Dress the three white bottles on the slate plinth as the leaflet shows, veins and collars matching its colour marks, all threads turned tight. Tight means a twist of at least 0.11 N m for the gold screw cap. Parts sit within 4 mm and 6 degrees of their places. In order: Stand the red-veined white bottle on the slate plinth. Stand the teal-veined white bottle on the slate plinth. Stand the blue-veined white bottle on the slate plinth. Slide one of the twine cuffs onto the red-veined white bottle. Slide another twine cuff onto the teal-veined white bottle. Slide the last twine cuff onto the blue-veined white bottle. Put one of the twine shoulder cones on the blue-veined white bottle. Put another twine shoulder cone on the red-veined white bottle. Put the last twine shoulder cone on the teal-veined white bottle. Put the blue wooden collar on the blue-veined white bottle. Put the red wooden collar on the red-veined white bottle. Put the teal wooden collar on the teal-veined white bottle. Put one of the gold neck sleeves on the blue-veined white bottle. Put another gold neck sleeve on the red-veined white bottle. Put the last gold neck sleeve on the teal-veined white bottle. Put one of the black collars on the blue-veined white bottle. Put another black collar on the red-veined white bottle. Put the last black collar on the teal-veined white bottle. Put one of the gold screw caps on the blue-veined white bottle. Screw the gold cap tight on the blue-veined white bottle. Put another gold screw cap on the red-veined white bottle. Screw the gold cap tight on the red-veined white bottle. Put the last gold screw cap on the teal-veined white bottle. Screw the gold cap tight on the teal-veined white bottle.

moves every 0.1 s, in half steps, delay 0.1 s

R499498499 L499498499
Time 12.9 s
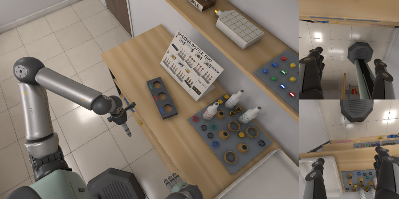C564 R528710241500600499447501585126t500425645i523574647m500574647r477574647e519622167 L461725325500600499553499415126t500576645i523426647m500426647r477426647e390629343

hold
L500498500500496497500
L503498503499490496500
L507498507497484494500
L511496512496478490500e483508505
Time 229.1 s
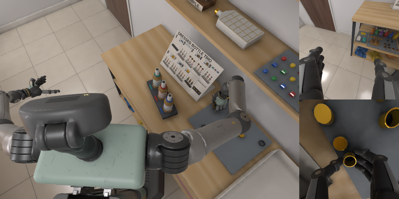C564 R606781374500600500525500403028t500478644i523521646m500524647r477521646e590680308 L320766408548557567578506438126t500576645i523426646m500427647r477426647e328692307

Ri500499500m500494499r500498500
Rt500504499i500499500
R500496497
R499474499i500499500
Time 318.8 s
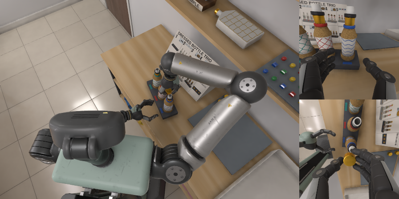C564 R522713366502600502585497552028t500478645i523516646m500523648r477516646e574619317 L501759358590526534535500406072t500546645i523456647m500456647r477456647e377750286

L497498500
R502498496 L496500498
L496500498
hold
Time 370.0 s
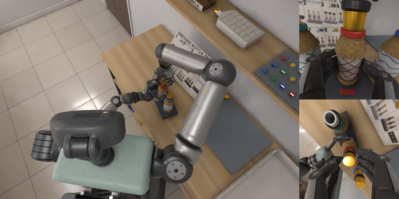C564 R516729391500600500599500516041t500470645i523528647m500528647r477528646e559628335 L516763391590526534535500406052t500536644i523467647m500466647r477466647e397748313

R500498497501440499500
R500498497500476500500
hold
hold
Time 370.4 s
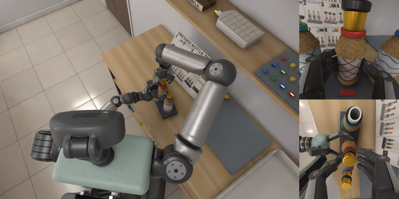C564 R516729391500600500586500551041t500470645i523528647m500528647r477528646e559627335 L516763391590526534535500406052t500536644i523467646m500466647r477466646e397748313

R497498500t500502500i500498500m500498500r500499501
R496496498t500503499
R496496498t500510498i500495499m500495499r500496500
Rt500503500i500497500m500497500r500498500
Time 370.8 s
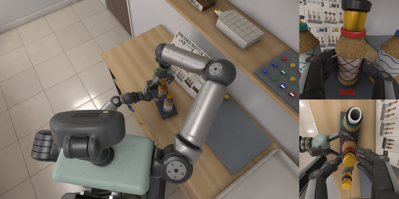C564 R516729391500600500586500551038t500472645i523527647m500527647r477527647e559627335 L516763391590526534535500406052t500536644i523467646m500466647r477467646e397748313

Rt500505500i500494500m500494500r500495500
Rt500503501m500492500r500493500
Rt500504500i500495500m500495500r500495500
Rt500499500i500495500m500501500r500494500
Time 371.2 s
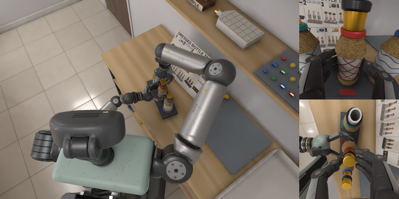C564 R515729391500600500586500551029t500476645i523521647m500522647r477522647e558627335 L516763391590526534535500406052t500536644i523467646m500466647r477467646e397748313

Ri500495500r500495500
Rt500507498i500497499m500494498r500497499
Rt500516495i500495498m500489497r500495498
Rt500523491i500492496m500485496r500492496
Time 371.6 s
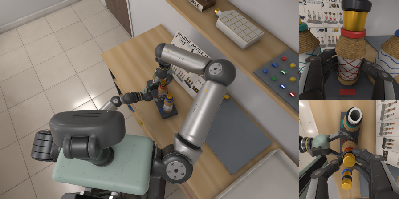C564 R516729391500600500586500551028t500477645i523516646m500523647r477516646e558627335 L516763391590526534535500406052t500536644i523467646m500466647r477467646e397748313

Rt500520492
Ri500494498m500482495r500494498
Rt500517493m500479493
hold
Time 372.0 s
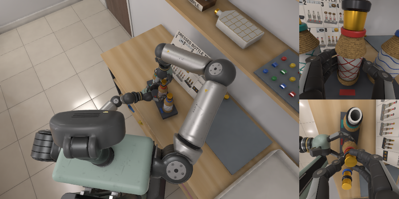C564 R515729391500600500586500551025t500482644i523509643m500525647r477512644e558627335 L516763391590526534535500406052t500536645i523467646m500466647r477467646e397748313

hold
R499498499500542500500
R499498499500586500500
R497498497500602500500
R497500497500600500500
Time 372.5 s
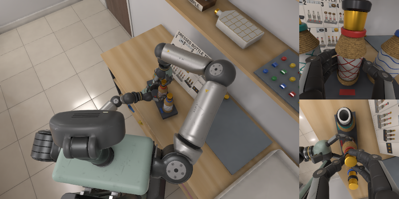C564 R515729391500600500598500521025t500482644i523508643m500525647r477511644e559629335 L516763391590526534535500406052t500536645i523468646m500466647r477467646e397748313

R499500499500598503500
R500498497501600501500
R500500497500600500500
R497500497501600501500e498508504
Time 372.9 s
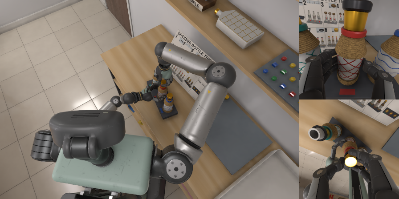C564 R515729391500600500586500448025t500482644i523508643m500525647r477511644e562634337 L516763391590526534535500406052t500536645i523468646m500467647r477467646e397748313

R499500499501600501500e497496500
R500500497501600501500
R500500497500600503500e497502503
R500500497500602503500
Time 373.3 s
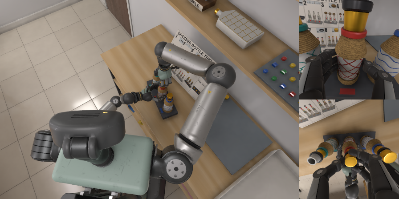C564 R515729391501600500527500404025t500482644i523508643m500525647r477511644e562636337 L515763391590526534535500406052t500536645i523468646m500467646r477467646e396748313

R499500499500600500500e494498503
R499500499500602500500e493494501
R497500497501598501500
R497498497501600501500e499502501
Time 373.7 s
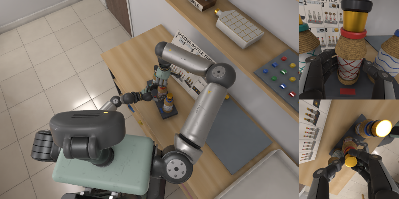C564 R516729391500600500453500412025t500482644i523508643m500525647r477511644e562635337 L515763391590526534535500407052t500536645i523468646m500467646r477467646e396748313

R499500499500600500500
R499500499500600500500e496502504
R499500499501602501500m500478493r500498500e496496501
R499500499503598500500
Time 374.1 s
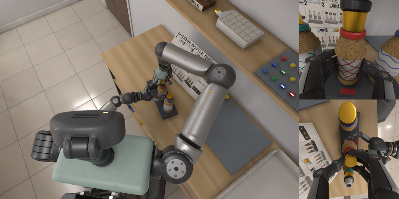C564 R516729391500600499405500467025t500482644i523508643m500525647r477511644e562636337 L515763391590526534536500407052t500536645i523467646m500467647r477467646e396748313

R499498499500572500500
R499500499500550500500e498506504
R499498499500540500500e493494501
R499498499500536500500e492488500
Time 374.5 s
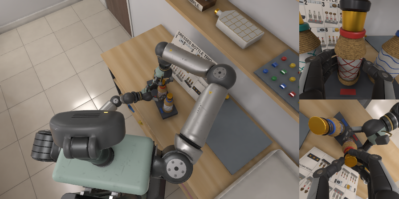C564 R516729391500600500403500524025t500482644i523508643m500525647r477511645e563636337 L515763392590526534536499407052t500536644i523467646m500466647r477467646e397748314

R499498499500536500500
R499498499500538500500
R499498499500536500500
R499498499501536499500
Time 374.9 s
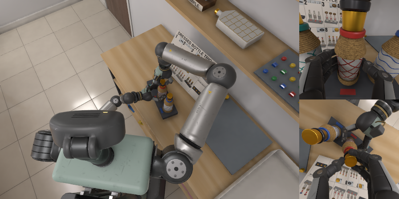C564 R516729391500600500413500550025t500482644i523508643m500525647r477511645e563636337 L516763392590526534535499407052t500536644i523467646m500466647r477467646e397748314

R499498499501536499500e497502503
R499498499500536500500e493492501
R499498499500526500500
R499498499500518500500
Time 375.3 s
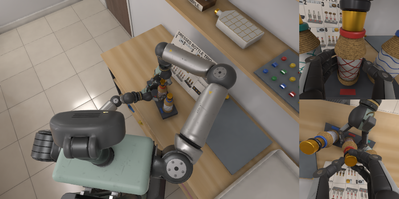C564 R516729391500600500430500571025t500482644i523508643m500525647r477510645e563636337 L516763391590526534535499406052t500536644i523467646m500466647r477467646e397748314

R499498499500514500500t500516494r500497499e494498503
R499498499500496500500 L499498499500500500500
Lt500479496m500513497r500513498
hold
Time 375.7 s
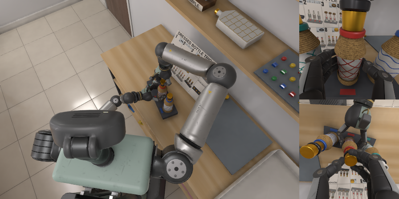C564 R516729391500600500434500576025t500482644i523508643m500525647r477508644e562635336 L516763391591526533535499406052t500536644i523467646m500466647r477467646e397748314

Rt500517494i500499500m500476492r500498499
hold
Rt500510497m500485496r500499500 Lt500487498i500508499m500508499r500508499
Rt500502499i500501500m500497499r500501500 Lt500498500i500501500m500501500r500501500
Rt500499500m500501500 Lt500501500i500499500m500499500r500499500
Ri500502500r500502500
Rt500499500i500502500r500502501 Lt500501500i500499500m500499500r500499500
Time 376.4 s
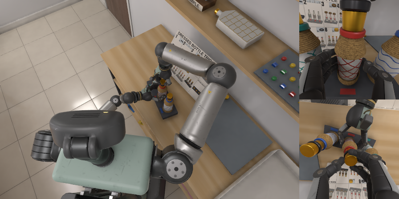C564 R516729391500600500433500575028t500481645i523508643m500527648r477507643e562635336 L515763391591526534535499406055t500537645i523466646m500465647r477465646e396748314

Ri500502500m500500499r500503500 Lt500501500
Rt500496500i500505501m500504500r500506501 Lt500504500i500496500m500496500r500496500
Rt500490500i500513502m500507499r500516502 Lt500507500i500493500m500494500r500494500
Rt500488500i500517503m500508500r500518503 Lt500506500
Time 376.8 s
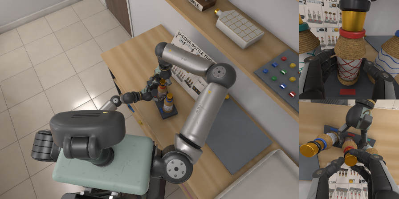C564 R516729391500600500434500575032t500479645i523511643m500528647r477512644e562635336 L516763391590526534535499406059t500539645i523464646m500463647r477463646e397748314

Rt500491500i500515502m500504499 Lt500504500r500496500
Rt500496500i500510502m500500499r500508501 Lt500501500
Rm500497499
R500488497t500499500i500504501m500498500r500503500 L490496495
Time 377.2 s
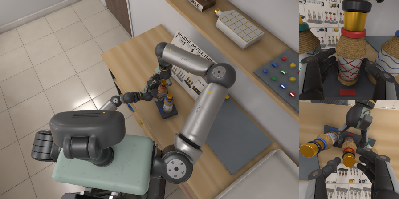C564 R516729391500600500434500575046t500469645i523527646m500533646r477527646e562635336 L516763391590526534535499406067t500544645i523458646m500459647r477458646e397748314

R500462497m500498500 L470492487
R503442495501496499500m500498500e491458484 L446488479
R512440487501492499500e499452474 L425486470
R529456472500490497500 L415484474500502500500t500502500i500498500m500498500r500498500
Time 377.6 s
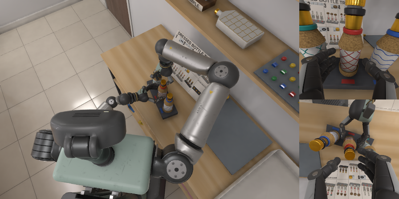C564 R517721390501600501432500573045t500469645i523530647m500531646r477530646e562630334 L507761388590526534535499406067t500544645i523458646m500459647r477458646e391749311

R559488458502488496500 L411484491500506500500
R584518449502488496500 L411484512500512500500m500498500
R597540446500488497500 L417488536500512500500
R599552449500488497500e571528447 L429490561500512500500
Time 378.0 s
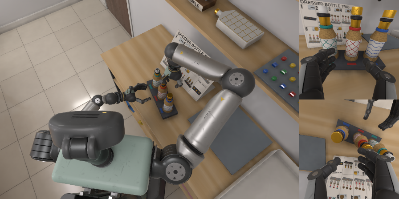C564 R531720381503600502426501567044t500468645i523530647m500530646r477530646e572627325 L488758388592526529530500405070t500545645i523457646m500457647r477457646e376745308

R600558453500490497500e565532447 L452494575499512499500
R601558460502490496500e560536450 L476498578499512499500
R605562465502490496500e554542452 L506504567500512500500
R605562471500492497500e552554453 L528506550500508500500
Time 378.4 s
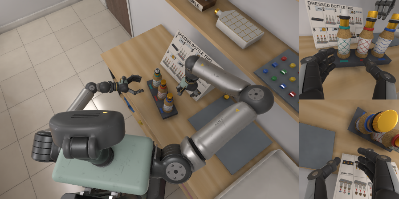C564 R554733373505600503420502561044t500468645i523530647m500530646r477530646e587634313 L479758404594526521522499402071t500545645i523457646m500457647r477457646e372738322

R606560478500492497500e545558457 L535506525500504500500
R609556483502490496500e538560461 L529502509501502501500
R611554492503490495500e532558464 L514500501
R613550501503490495500e520552480
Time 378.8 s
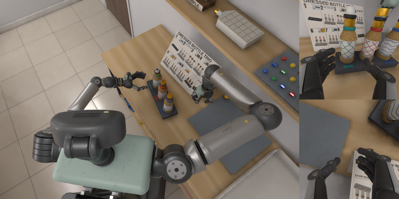C564 R578747369506600504416503555044t500468645i523530647m500530646r477530646e597647303 L486759409595526518518499402071t500545645i523457646m500457647r477457646e380735332

R611544513500488494500e512548492
R613540525500488494500
R613534536502488493500
R608526549502486493500e480526550
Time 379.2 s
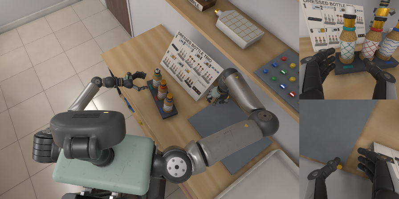C564 R603757374508600505412505548044t500468645i523530647m500530646r477530646e600657300 L486759409595526518519499402071t500545645i523457646m500457647r477457646e380735332

R600518561502484493500
R586514566503484492500
R564512563503484492500e453536579
R541518546502486493500e455544567
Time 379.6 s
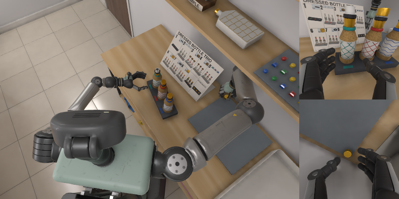C564 R624762387511599507408508537044t500468645i523530647m500530646r477530646e594662313 L487760409595526518519499402071t500545645i523457646m500457647r477457646e380735332

R518528527500490494500
R505528512502494496500
R500514503
hold
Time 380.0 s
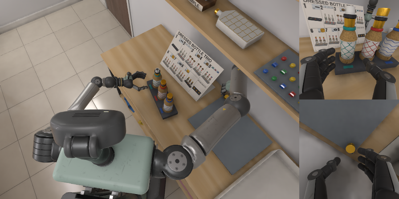C564 R629769392513599508406510531044t500468645i523530647m500530646r477530646e587670323 L486759409595526518519499402071t500545645i523457646m500457647r477457646e380735332

hold
hold
R496496498
hold
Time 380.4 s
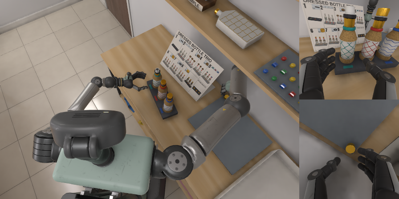C564 R629769392513599509406510531044t500468645i523530647m500530646r477530646e587670323 L486759409595526518519499402071t500545645i523457646m500457647r477457646e380735332

R491498490 L499498499
R483502481
R485514484
R495528494
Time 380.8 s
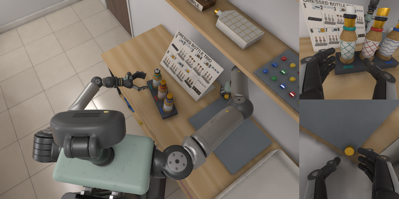C564 R627770390514599509406510531044t500468645i523530647m500530646r477530646e590669320 L486759409595526518519499402071t500545645i523457646m500457647r477457646e380735332

R503538500
R504540502t500501500i500499500r500499500
R501530501t500504500i500495500m500496500r500496500
R500518500t500508500i500492500m500492500r500492500
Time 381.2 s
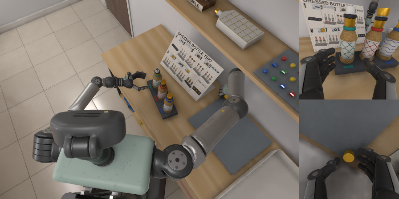C564 R628778391513599508406510532044t500469645i523530647m500530646r477530646e588675322 L486760410595526518519499402071t500545645i523457646m500457647r477457646e380735332

R500508497t500511500i500490500m500489500r500490500
Rt500505500i500495500m500496500r500495500
Rt500505500i500495500m500496500r500495500
Rt500505498i500498499m500497499r500498499
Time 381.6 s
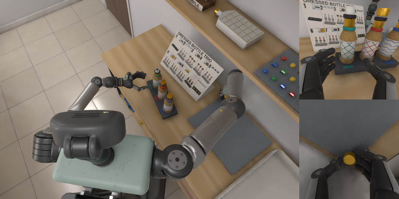C564 R628780391513599509406510532029t500476645i523521647m500523647r477521647e586677323 L486759409595526518519499402071t500545645i523457646m500457647r477457646e380735332

R497496497t500513495i500494498m500493498r500494498
R493478495t500520492i500491497m500489497r500491497
R489452494500498500500m500488496
R484440488496478498500i500493498m500483495r500493498
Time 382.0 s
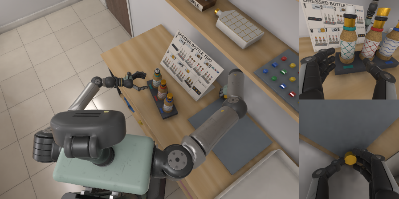C564 R627777391513599509406510531026t500482643i523514645m500526647r477514644e587676322 L487760410595526518519499402071t500545645i523457646m500457647r477457646e380735332

R475444484490452498500t500511496m500479494
R457452479486432496500t500508498i500499500m500482495r500499500
R438460470483420496500t500506499i500501501m500484496r500501501
R419466463483416499500t500505499i500502501m500485496r500502501e522474464
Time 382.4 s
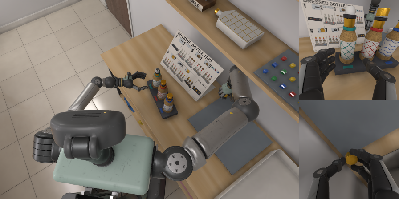C564 R621766387513599507401513491026t500484643i523510643m500527647r477510643e592665316 L486760409595526518519499402071t500545645i523457646m500457647r477457646e380735332

R399464462483412499500t500504499i500503501m500486497r500503501e519480467
R390462467486416499500t500503499i500503501m500488497r500504501e508472482
R383458474484420501500t500501499i500504501m500489497r500504501e499468496
R381456480486424502500t500501500e489470512
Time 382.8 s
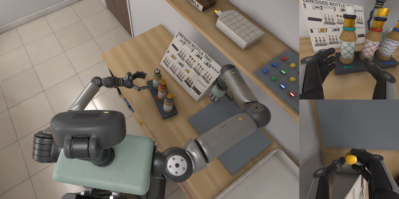C564 R600758379511599504427511433027t500482644i523513645m500526648r477513645e597659308 L487759409595526518519499402071t500545645i523457646m500457647r477457646e380735332

R382452490489428502500m500488497r500502501e482462522
R383448498489432502500t500505499i500500501m500488497r500500501e471460537
R388444504489436502500t500508498i500499500m500488497r500499500e467460541
R390440512489436502500
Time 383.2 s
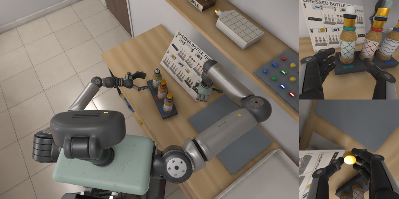C564 R575748377510600501472503404027t500479645i523515646m500523647r477515646e594651311 L486759409595526518519499402071t500545645i523457646m500457647r477457646e380735332

R391438517490436504500m500490498
R397438522490438504500t500506498m500491498e439446552
R399434531490438504500t500504498i500501500r500501500e425436554
R402430537493438504500t500503499e419442553
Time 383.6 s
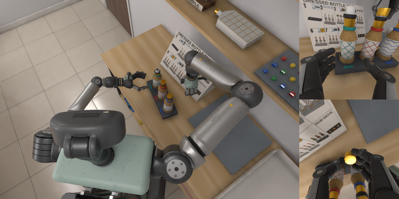C564 R552734381508600497521496402027t500480645i523514645m500524647r477514645e584641321 L487760409595526518519499402071t500545645i523457646m500457647r477457646e380735332

R407432540493438504500m500491498r500502501e419454548
R411430547491436505500m500489497r500501500e407452546
R413430553491434505500t500505499e397454544
R416428559493430507500r500499500e389460540
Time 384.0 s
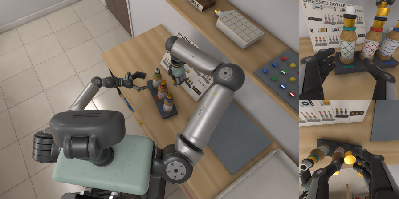C564 R531720391507600494564491424027t500479645i523515645m500523647r477516646e565628331 L486760409595526518519499402071t500545645i523457646m500457647r477457646e380735332

R423434561493428507500
R428442564493422507500
R437454562491416508500m500492497
R449476554492412509500r500501500
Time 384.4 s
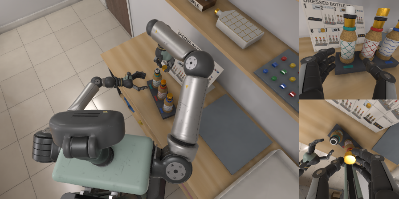C564 R514707404505599491595492471027t500479645i523515645m500523647r477515646e540621339 L486759409595526518519499402071t500545645i523457646m500457647r477457646e380735332

R464500543492414509500t500504499m500492498
R483522523494436508500
R495534507497462505500m500491497
R503526497500482503500t500505498
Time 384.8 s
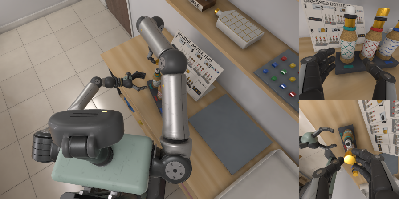C564 R506708412504599488597499525027t500478645i523515645m500523647r477516646e520624343 L486760410595526518519499402071t500545645i523457646m500457647r477457646e380735332

hold
Rt500506498m500491498
Rt500507498i500499500r500499500
Rt500509498m500490498r500498500
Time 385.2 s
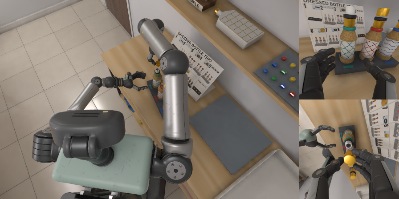C564 R507711412504599488595500530027t500478645i523515645m500523647r477516646e520625344 L486759409595526518519499402071t500545645i523457646m500457647r477457646e380735332

Rm500489497
R503500497t500507498m500490497
R504500496t500505499m500491497r500501500
Rt500503499i500501501m500492498
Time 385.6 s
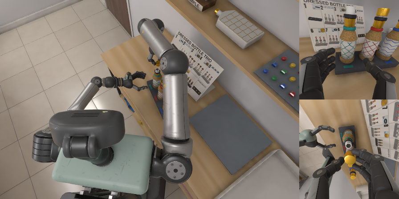C564 R507711413504599488596500529027t500480645i523514645m500524647r477514646e521625344 L486760409595526518519499402071t500545645i523457646m500457647r477457646e380735332

Rt500502499i500502501m500493498r500502500
Ri500502501r500502501
Rt500502499i500502500
R500506497t500503499i500501500m500492498r500501500 L510500502
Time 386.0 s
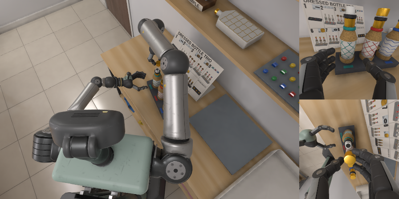C564 R507711412504599488596500529028t500478645i523516646m500523647r477516646e521625344 L486759409595526518519499402071t500545645i523457646m500457647r477457646e380735332

R497526500497500503500t500505499 L529504512
R497544503494500503500t500507498i500499500m500491498r500499499 L549508518
R497550505493500501500i500498500r500498500 L560510516
R496546504494500503500t500507498 L562508512500500500500
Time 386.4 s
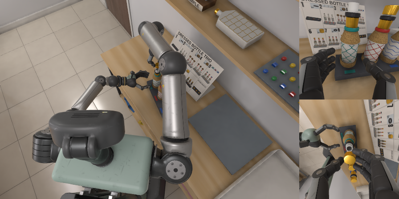C564 R506717413503599485596502529027t500479645i523516646m500523647r477516646e520629346 L493761413595526518519499402071t500545645i523457646m500457647r477457646e385735335

R496536498t500506498r500499500e489546518 L556506509
R502526496t500505499m500492498 L547506504t500497500i500503500m500503500r500503500
R503524495501500499500t500503499i500501500m500493498r500501500 L533502500t500494500i500507500m500506500r500506500
R502520496i500502500r500502500 L518500500t500490500i500510500m500509500r500510500
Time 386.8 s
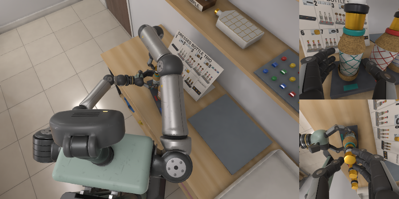C564 R506725414502599483596503529027t500479645i523515646m500523647r477515646e518638349 L505763415595526517518499402069t500544645i523458646m500458647r477458646e395733339

R500512494t500502499m500494498 L508500500t500488500i500511500m500511500r500511500
Lt500496500i500502500m500502500r500502500
Rt500504499m500492498 Lt500490498i500503499m500504499r500503499
Rt500507498i500498499m500490497r500498499 Lt500482496i500506499m500507499r500506499
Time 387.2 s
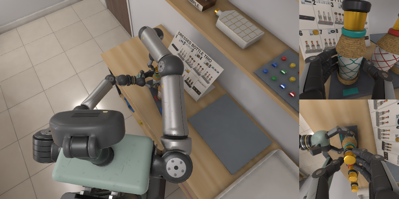C564 R506727414502599484596503529027t500478645i523517646m500523647r477517646e519639350 L506763415595526518518499402055t500538645i523466646m500465647r477466647e398733340

Rt500510497i500497499m500489497r500497499 Lt500479495i500509499m500510498r500509499
R500500497500502500500 Lt500477494i500512498m500512498r500512498
R502500496500534500500 L499498499i500512498m500513498r500512498
R503500495501576501500t500508498m500491498
R504502496501598501500t500507498
